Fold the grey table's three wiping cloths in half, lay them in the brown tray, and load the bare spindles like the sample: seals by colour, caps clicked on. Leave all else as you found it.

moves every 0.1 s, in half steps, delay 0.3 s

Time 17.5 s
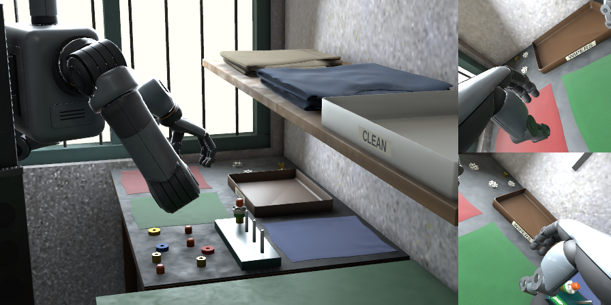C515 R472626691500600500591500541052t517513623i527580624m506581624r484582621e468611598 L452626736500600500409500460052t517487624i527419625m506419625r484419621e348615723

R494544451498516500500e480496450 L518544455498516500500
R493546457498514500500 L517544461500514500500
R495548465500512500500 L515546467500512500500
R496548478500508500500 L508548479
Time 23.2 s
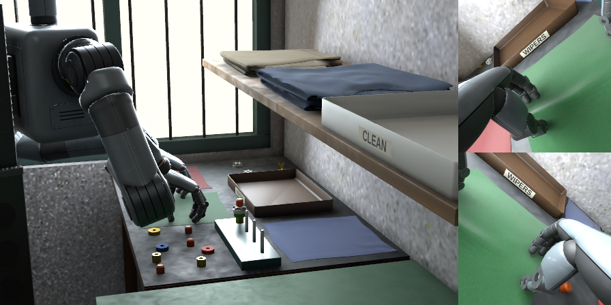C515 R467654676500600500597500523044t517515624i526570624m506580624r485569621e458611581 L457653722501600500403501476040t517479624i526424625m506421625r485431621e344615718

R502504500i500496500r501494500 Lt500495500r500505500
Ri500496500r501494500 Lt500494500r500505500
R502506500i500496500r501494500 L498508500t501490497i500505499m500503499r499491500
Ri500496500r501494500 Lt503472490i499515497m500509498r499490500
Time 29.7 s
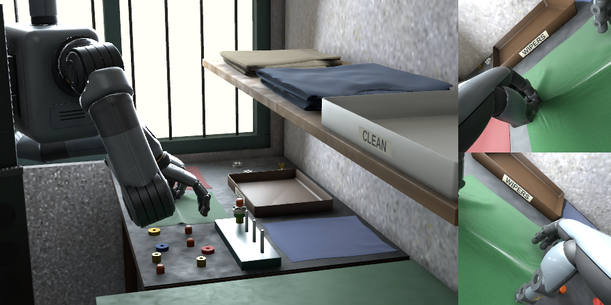C515 R467651676500600500597500523083t516497623i528596625m506597625r483597621e458611581 L457653722501600500403501476000t518446617i525438624m506438623r486442621e343615718

R502508500
hold
hold
hold
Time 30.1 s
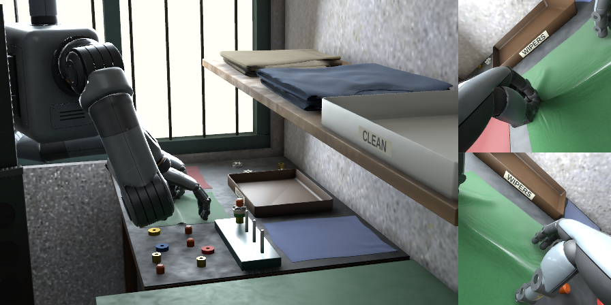C515 R468653676500600500597500523083t516497623i528596625m506597625r483597621e458611581 L457653722501600500403501476000t518446617i525438624m506438623r486442621e343615718

R500502500
R500506500
R500508500
R500508500
R500508500
R498508500
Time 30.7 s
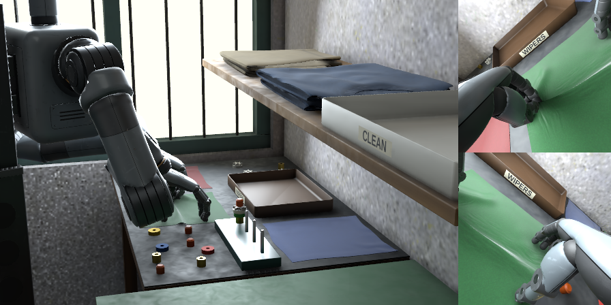C515 R468654676500600500597500523083t516497623i528596625m506597625r483597621e458611581 L457653722501600500403501476000t518446617i525438624m506438623r486442621e343615718

R498508500
hold
R500508500
hold
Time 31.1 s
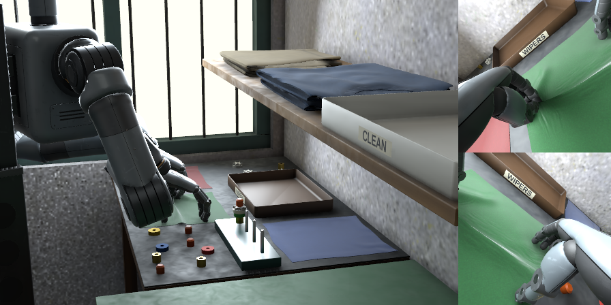C515 R468654676501600500597499523083t516497623i528596625m506596624r483597621e458611581 L457653721501600500403501476000t518446617i525437624m506438623r486442621e343615718

hold
Rt501500501
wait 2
Rt501500500
Rm500499500r500498500
Rt501507501i500495501m500497500r501494500
Rt501522501i499487501m500492500
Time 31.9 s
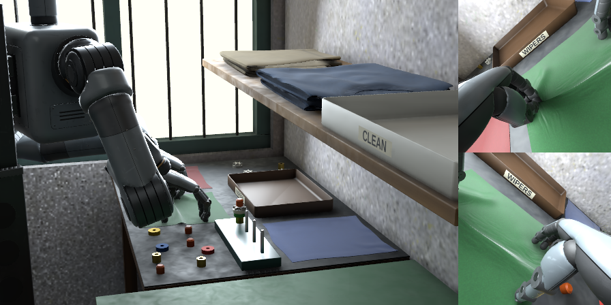C515 R468654677501600500597499523083t516497624i528596625m506596624r483597621e458611581 L457653721501600500403501476000t518446617i525438624m506438623r486442621e343615718

Rt502541498i498477500m500487500r500495500
Rt503552492i498473498m500483499
Rt504548488i498476496m500485498r500496500
Rt506545481i498476493m500480497r501491500
R504506500t504528483i498475491m500475496r501486500
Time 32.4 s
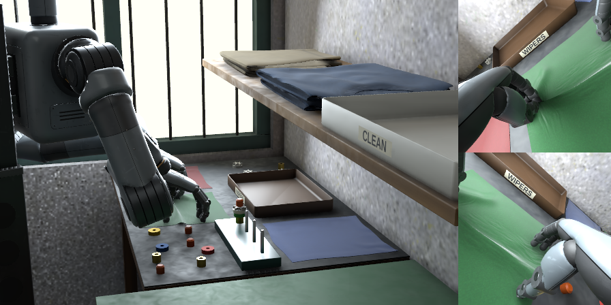C515 R467654677500600500597500524057t516511625i527581626m506587624r484590621e457611581 L457653721501600500403501476000t518446617i525437624m506438623r486442621e343615718

Rt502515491r501483500 Lt506474481
R498506498t503514492i498478492m500483497r502483500
R498510498t503517491i498476491m500486496r501483500
R498510498t503518489i498475490m500485495r501488500
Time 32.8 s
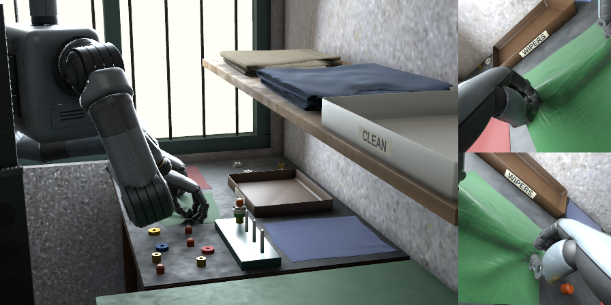C515 R468655677500600500597500523000t519551614i525564623m506567622r485579621e458611581 L457653722501600500403501476000t518446617i525438624m506438623r486442621e343615718

Rt503519489i498474490m500485495r501492500
R498510498t503520488i498474489m500484494r500495500
Rt503521487i498473488m500483494
R496510498t504522487i498473488r500497499
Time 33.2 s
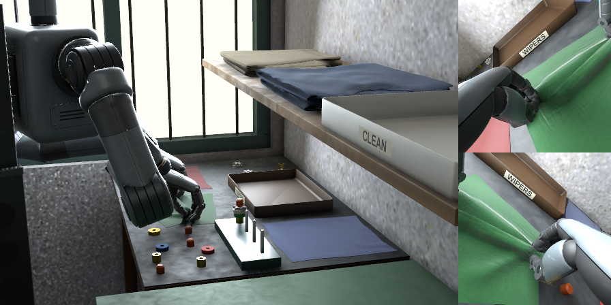C515 R468654677501600501597499523000t519550615i525563624m506564624r486562621e458611581 L457653722501600500403501476000t518446617i525438624m506438623r486442621e343615718

Rm500483493
R496510498t504523486i498472488m500483493r500498500
Ri498472487r500498500
R498510498t504524486i498471487m500482493
Rt504525485m500482492r500498500
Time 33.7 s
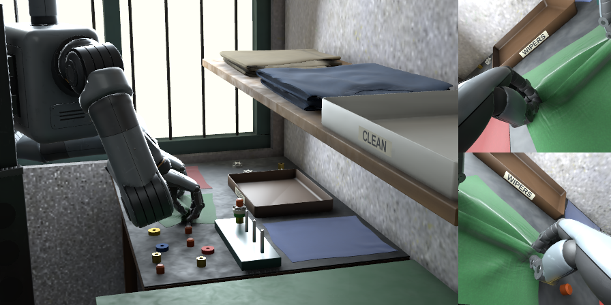C515 R468654677501600501597499523000t519550616i525562624m506562625r487556621e458611581 L457653722501600500403501476000t518446617i525438624m506438623r486442621e343615718

R496508498
R496510498t504525484i498470486m500481492r500498500
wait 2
R498510498t504526484
hold
R498508498
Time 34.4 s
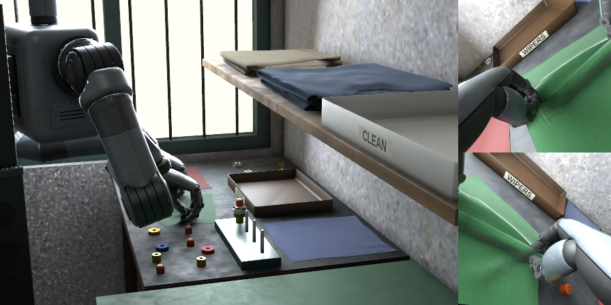C515 R468654677501600501597499524000t519550617i525562625m506561626r487552621e458611581 L457653722501600500403501476000t518446617i525438624m506438623r486442621e343615718

Rt504526483m500481491
Ri497469485
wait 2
R498506498 L500498502
R498500498 L500492502
R498494498 L502484500
R500486500500500502500r500499500 L502478500m500511495r500501500
R500480500 L502472500500500502500
R502476500 L502470502
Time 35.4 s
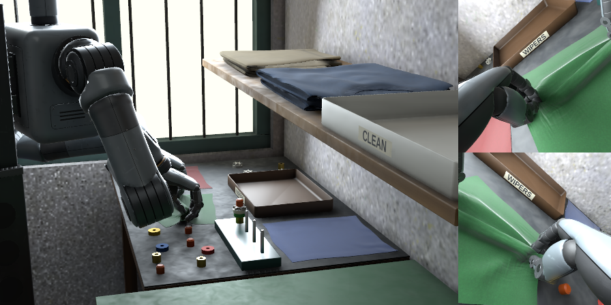C515 R468653677500600500597500524000t519550617i525562625m506561626r487552621e458611581 L457652722501600500403501476000t518446617i525438624m506438623r486442621e343615718

R502474502 L504468502
R504474502498500502500 L504468502
R506476502 L504468502
R508476505 L506470504
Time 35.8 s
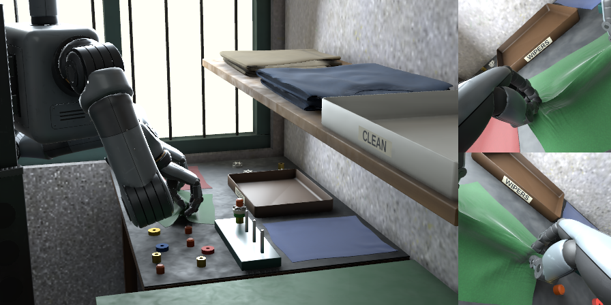C515 R468649677500600500597500524000t519550617i525562625m506560626r487551621e458611581 L457646722500600500403500476000t518446617i525438624m506438623r486442621e345615719

R508476505 L508472505
R510478505500498500500e513496507 L510472505
R512478507 L512470505500498500500
R513476507 L512470507
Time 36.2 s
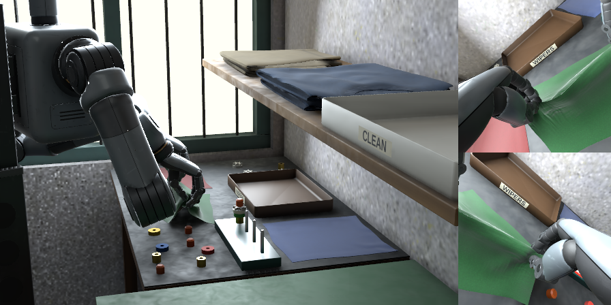C515 R469643678499600499597501524000t519550617i525562625m506560626r487551621e458612583 L458640723500600500403500476000t518446617i525438624m506438623r486442621e348616720

R512478507 L512472507
R512478507500498500500 L510472505
R512476507 L510470505500498500500
R512476505 L510470505
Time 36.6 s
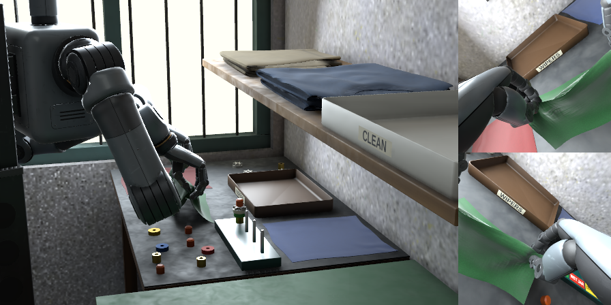C515 R471638679499600499597501525000t519550617i525562625m506560626r487551621e461612585 L461633724500600500403500475000t518446617i525438624m506438623r486442621e352616722

R510480505 L510474505
R510482505 L508478505
R508486505500498498500 L506484504
R504490502 L504488502
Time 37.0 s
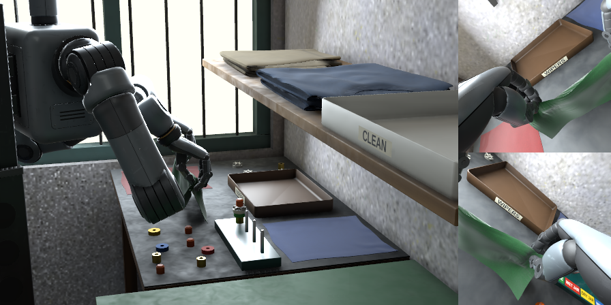C515 R474633680499600500597501525000t519550617i525562625m506560626r487551621e462612588 L463627725500600500403500474000t518446617i525438624m506438623r486442621e357617724

R502496500500500500500 L502494502
hold
L500500500
hold
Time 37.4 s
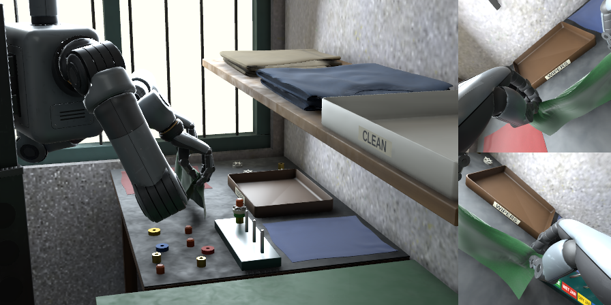C515 R475631681499600500596501526000t519550617i525562625m506560626r487551621e464611589 L464624725500600500403500474000t518446617i525438624m506438623r486442621e360617725

hold
hold
hold
hold
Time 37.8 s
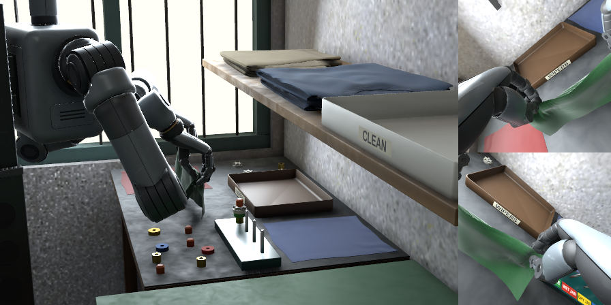C515 R475631681499600500597501526000t519550617i525562625m506560626r487551621e463611590 L464624725500600500403500474000t518446617i525438624m506438623r486442621e361617725

hold
hold
hold
hold
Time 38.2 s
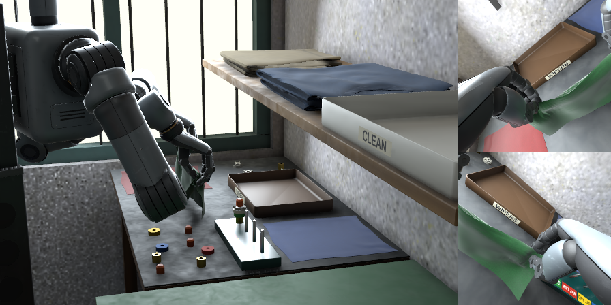C515 R475631681499600500597501526000t519550617i525562625m506560626r487551621e463611590 L464624725500600500403500474000t518446617i525438624m506438623r486442621e361617725

hold
hold
hold
hold
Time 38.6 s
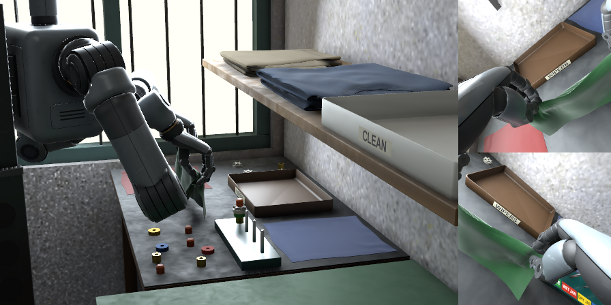C515 R475631681499600500597501526000t519550617i525562625m506560626r487551621e463611590 L464624725500600500403500474000t518446617i525438624m506438623r486442621e361617725

hold
hold
hold
R504500502 L506502502
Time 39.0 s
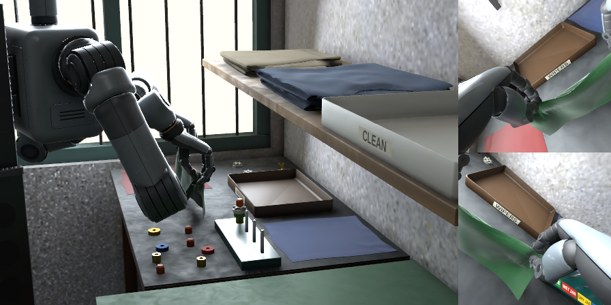C515 R475631681499600500597501526000t519550617i525562625m506560626r487551621e463611590 L464624725500600500403500474000t518446617i525438624m506438623r486442621e361617725

R510502505 L512504505
R516504505 L518504505
R521506508 L523506508
R525506510e514494503 L529508510500498500500
R529506510 L533510513
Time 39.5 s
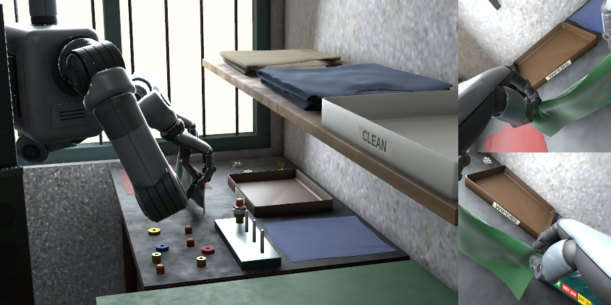C515 R477631682499600500597501526000t519550617i525562625m506560626r487551621e464611590 L465624726500600500403500474000t518446617i525438624m506438623r486443621e362617726

R531506510500500498500 L535510513
R529508510 L533510511
R531506510 L533508511
R531506510 L533508511
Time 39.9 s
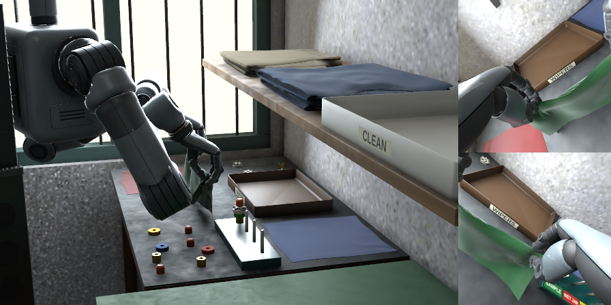C515 R482632684499600499597501526000t519550617i525562625m506560626r487551621e466610591 L471626728499600500404499474000t518446617i525438624m506438623r486443621e367617727

R529508510 L533510513
R529508510 L533512513
R529508508 L533512511
R529506508 L533512509
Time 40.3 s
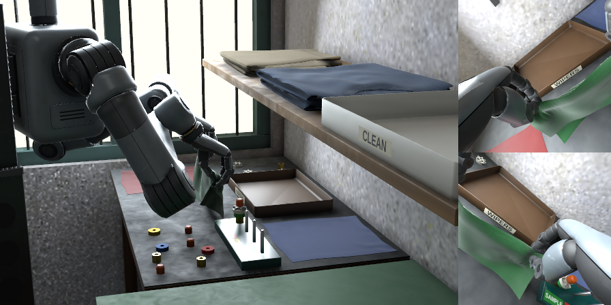C515 R489634686500600499597500526000t519550617i525562625m506560626r487551621e468609592 L479628731499600500404499474000t518446617i525438624m506438623r486443621e374616728

R529506508e514492503 L533512509
R527508508 L533512511
R529508508 L531514510
R529508508 L531514510
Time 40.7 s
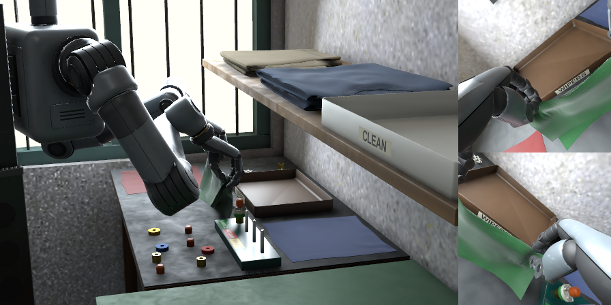C515 R496636688500600499597500526000t519550617i525562625m506560626r487551621e470608593 L487631733499600500404499474000t518446617i525438624m506438623r486443621e380615729

R529506508 L533514509
R529508508 L533514509
R527508508 L533514511
R527508508 L531514510
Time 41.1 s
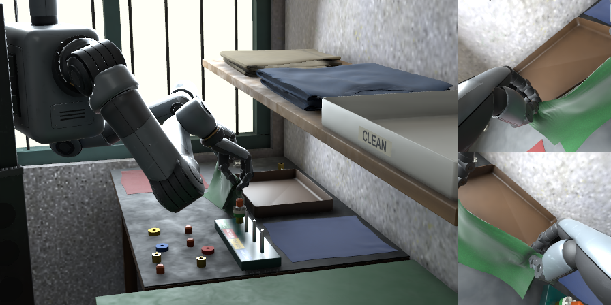C515 R501637690500600500597500526000t519550617i525562625m506560626r487551621e472608594 L493634735499600500404499474000t518446617i525438624m506438623r486443621e384614729

R529508508 L533512511
R531508508 L533512511
R531510508 L533512509
R531510508 L533512509
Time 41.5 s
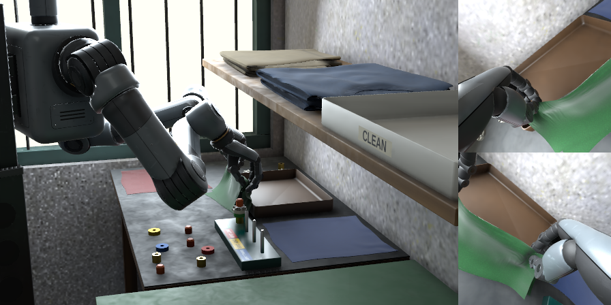C515 R507639692500600499597501526000t519550617i525562625m506560626r487551621e474607596 L500637737499600499404499474000t518446617i525438624m506438623r486443621e390612730

R531510508e514492505 L533512509
R531510508 L533512511
R531510508 L533512511
R531510508 L533510509
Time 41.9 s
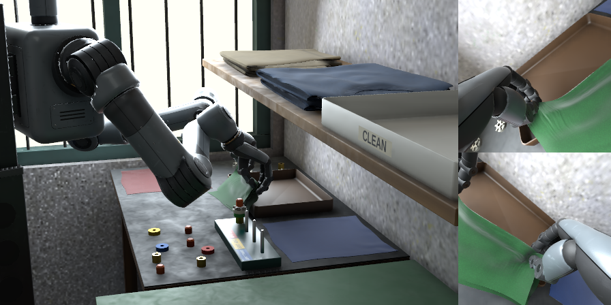C515 R515641694500600499597501526000t519550617i525562625m506560626r487551621e476605598 L509640739499600499404499474000t518446617i525438624m506438623r486443621e398609730

R531512508 L533512509e525478512
R531512508 L531514508e524474522
R531514508 L531516510e525476514
R529516508 L531516508e528480500
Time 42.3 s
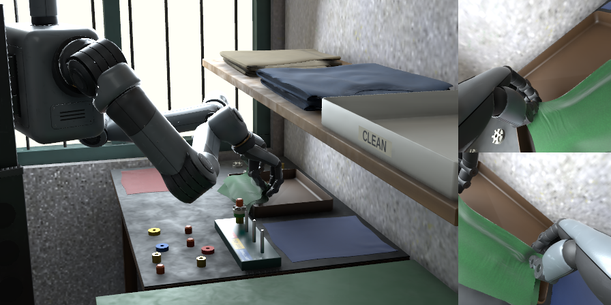C515 R522644696500600499597501526000t519550617i525562625m506560626r487551621e478604601 L516643741499600499404499474000t518446617i525438624m506438623r486443621e404605731

R529514508 L531516508e528478502
R530516506 L530518506e527474508
R528516506 L527516508e525474508
R523512508 L523514508e524478502
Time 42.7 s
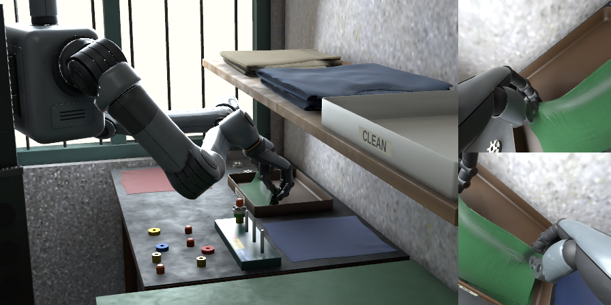C515 R529647698500600499597501526000t519550617i525562625m506560626r487551621e480603604 L523646743499600499403499474000t518446617i525438624m506438623r486443621e411600733

R516508505 L518510505e518484501
R510506503 L512506503e512488503
Le504494502
R502500500
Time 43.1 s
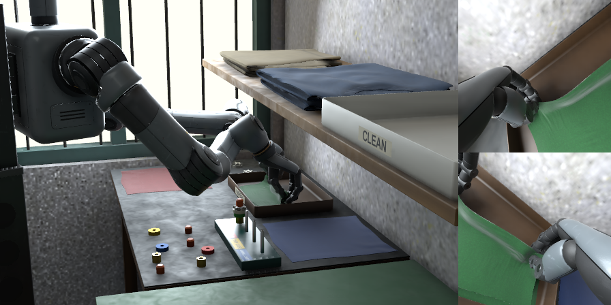C515 R535650699500600500597500526000t519550617i525562625m506560626r487551621e481602606 L529649745499600500403499474000t518446617i525438624m506438623r486443621e416595734

L500500502
hold
hold
R506500500 L504500500
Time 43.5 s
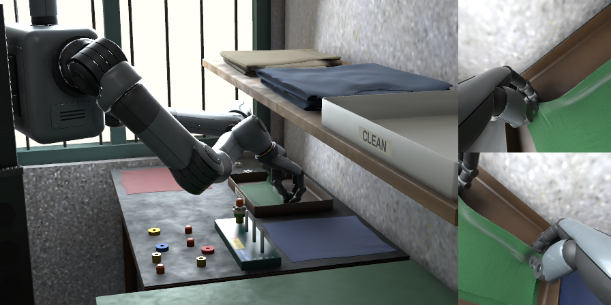C515 R536650699500600500597500526000t519550617i525562625m506560626r487551621e481602607 L530650745500600500403499474000t518446617i525438624m506438623r486443621e417594734

R510500503 L508500501502500498500
R514502503502498500500 L510502503
R514502503 L510502503
R514502503 L512500503
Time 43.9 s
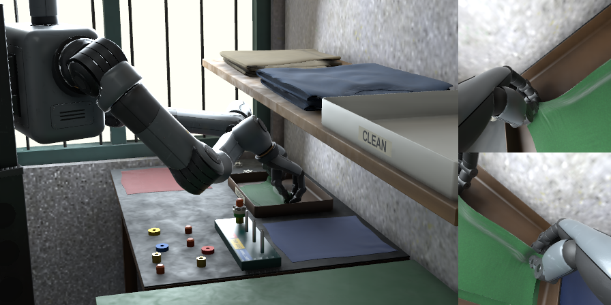C515 R536651699500600500597500526000t519550617i525562625m506560626r487551621e481602607 L530650745500600499403500474000t518446617i525438624m506438623r486443621e417594734

R512500503 L510500503
hold
R502500500
hold
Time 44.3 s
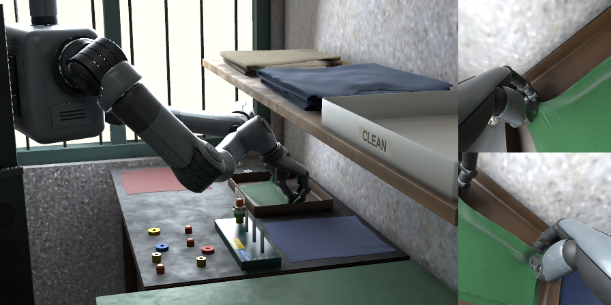C515 R540651700500600500596500526000t519550617i525562625m506560626r487551621e482601608 L533650746500600500403500474000t518446617i525438624m506438623r486443621e420592732

hold
L502500500t505474482m500510495r500499500
Rt502513493i498480492m500491495r499507501 Lt503488492i499517493m500504498r499494500
Rt499486504i500502498m500508498r499516501 Lt500517504i500497499m500491500r499486500
Rt498465507i502517500m500516499r498527500 L500498502t499539506i502483500m500482501r498482500
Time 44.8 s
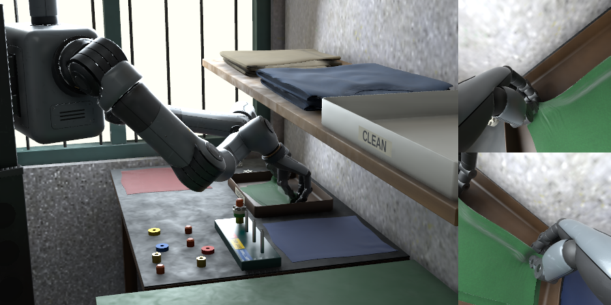C515 R540651700500600501596500527000t519550617i525562625m506560626r487551621e482601608 L533650746500600500403500474000t518446617i525438624m506438623r486443621e420592732

R500498500t498461506i502521499m500518499r498520500 Lt499544506i502480500m500481501r499487500
Rt499470503m500516500 Lt500533503r499489500
Rt500489500i501507500m500508500r499506499 Lt500513500i501494500m500496500
R502498500t500498500i500501500m500503500 Lt500502500
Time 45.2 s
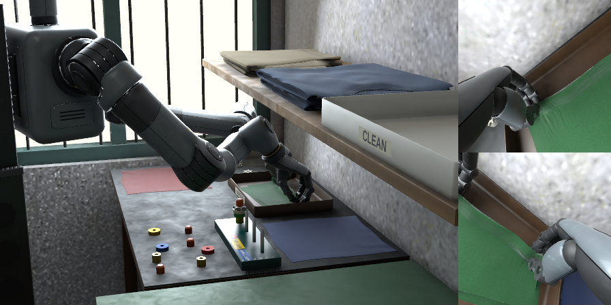C515 R540651700500600500596500526011t518539620i525564624m506566624r486566622e482601608 L533650746500600500403500474010t517458620i525434624m506430624r485430621e421591732

L502498500
Ri500499500 Li500501500
hold
L500500500
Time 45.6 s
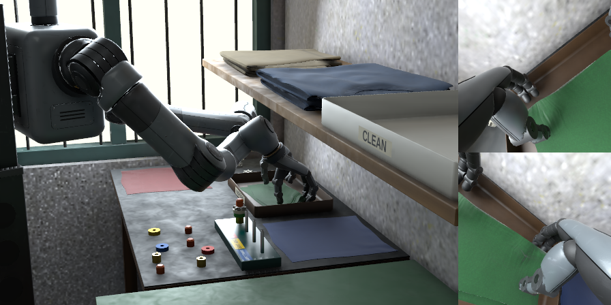C515 R540651700500600500596500526054t517511623i527582625m506581624r484580621e482601608 L533650746500600500403500474054t517489623i527418624m506419624r484420621e421591732

R500498500498502498500
hold
R500500502500500500500 L500498500
hold
hold
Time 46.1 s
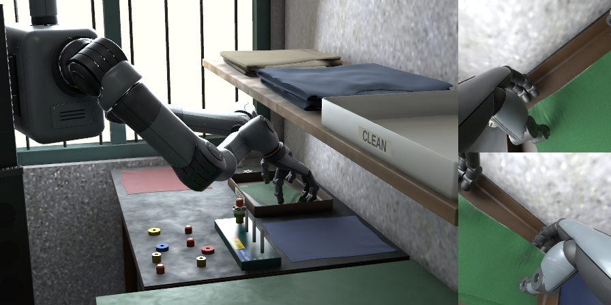C515 R541650700500600500597500526053t517512624i527581625m506581624r484581621e482601609 L534650746500600500403500474052t517488623i527419624m506419624r484420621e421591732

hold
R502496500 L502498500
R506494500 L502496502
R510490503 L504492500
R510486503 L504488500
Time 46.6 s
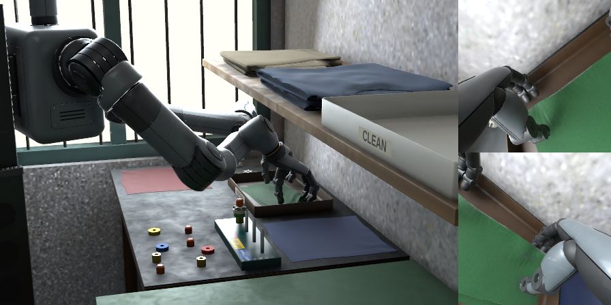C515 R541651701500600500597500526053t517512624i527581625m506581624r484581621e482601609 L534650746500600500403501474052t517488623i527419624m506419624r484420621e421591732

R512482503 L506484500
R514482503 L506482502498500502500
R514480503 L504480500
R510480503 L502480500
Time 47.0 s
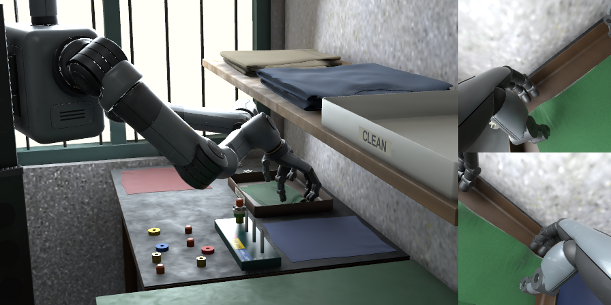C515 R542649701500600500597500526053t517512624i527581625m506581624r484581621e483600610 L535648747500600500403500474052t517488623i527419624m506419624r484420621e422590732

R508478503 L500480500
R506476502 L500478500
R504476500 L498476500
R504476500 L496476500
